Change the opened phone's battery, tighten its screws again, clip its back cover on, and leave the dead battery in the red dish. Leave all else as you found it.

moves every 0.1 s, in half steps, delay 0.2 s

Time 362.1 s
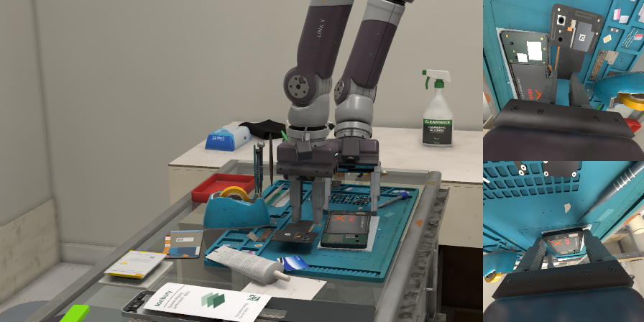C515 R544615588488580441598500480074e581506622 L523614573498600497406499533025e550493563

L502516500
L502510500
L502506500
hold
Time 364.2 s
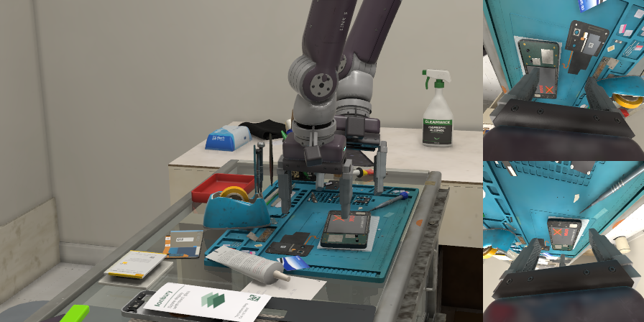C515 R544606591490587451599514506094e584496620 L529607566504598522404498528094e553486545

R500498498519470512500 L532490467533494489500
R500498498517470512500 L529492469531494489500
R500498496517468510500 L523494472527496491500
R498496498517468510500 L520504480519496492500
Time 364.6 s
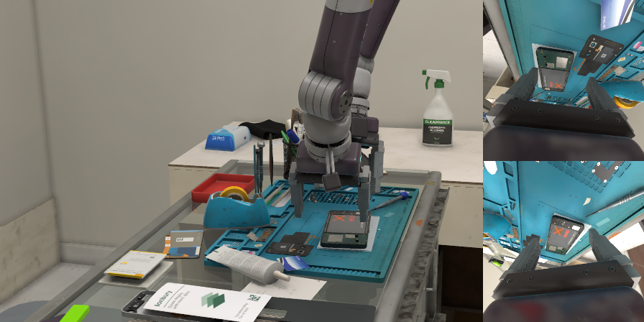C515 R543605590492592461593521529094e585494616 L535605559509589545403499523094e554490531

R498496498517468508500 L513516489511498495500
R500496500515468508500 L506518499
R500496500515468508500 L504510502
R500496498515468506500
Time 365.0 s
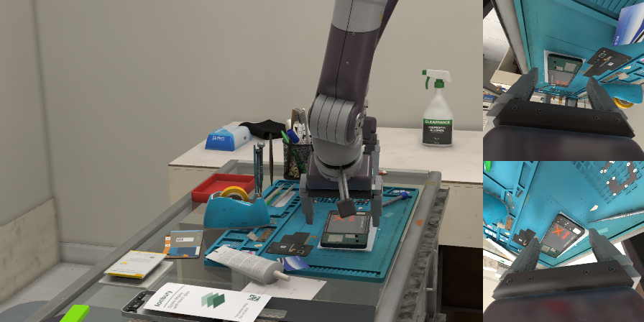C515 R542605589494595470582521553094e584492612 L538607555512582556402501520094e552495525

R500496498517468506500 L504498500
R500496498517468506500
R500496498516468504500
R500496498514468501500
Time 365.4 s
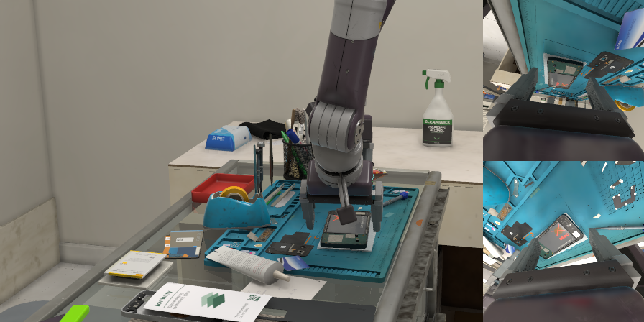C515 R542605589496598481566517573094e583491608 L538608555512582556402501520094e552495525

R498496498514466501500
R500496498516466502500
R500496498516466500500
R499496494514468499500
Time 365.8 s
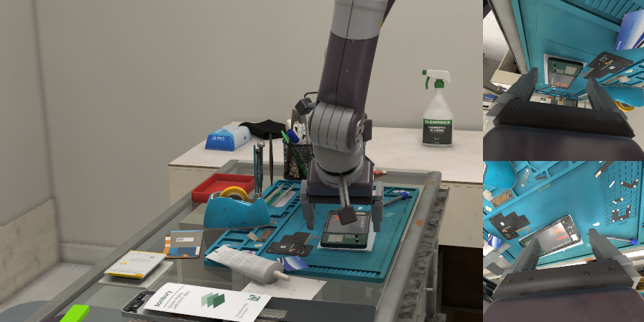C515 R541604588498600490546509588094e583492604 L538608555512582556402501520094e552495525

R497502486512470499500
R497510472510476499500
R494518457506486499500
R493520455504492500500
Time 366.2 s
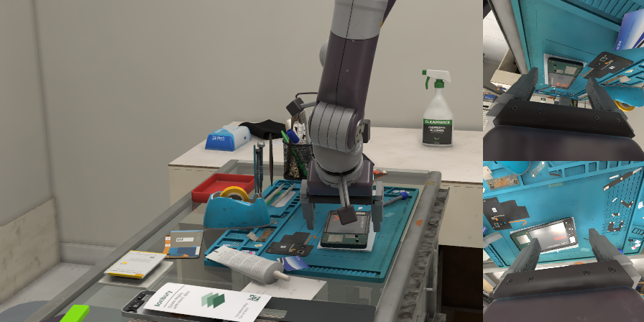C515 R540605585501600501523499597094e582494599 L538608555512582556402501520094e552495525

R494516461
R499510476
R501504490
hold
